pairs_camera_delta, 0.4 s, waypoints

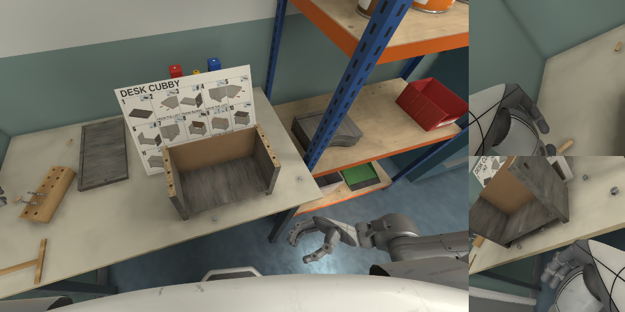R 175 246 578, -80 59 -5, -37 -43 83, 46, tips 14 20 134, 25 82 135, 6 82 135, -12 83 131. L -727 127 679, 0 56 83, 71 59 -39, 8, tips 17 -33 122, 18 -66 123, 7 -47 79, -11 -43 70. Base. Head -5 56. Camera 1481, 0 -56 -83

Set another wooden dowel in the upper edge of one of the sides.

R: position x=+0 y=+0 z=+0 grip=+1 thumb thumb_x=+0 thumb_y=-1 thumb_z=+0 | L: position x=+0 y=+0 z=+0 grip=+1 thumb thumb_x=+0 thumb_y=+0 thumb_z=+0 index index_x=+0 index_y=-2 index_z=+0 middle middle_x=+0 middle_y=+0 middle_z=+2 ring ring_x=+0 ring_y=+0 ring_z=+1 | base forward=+0 left=+0 turn_left=+0.0
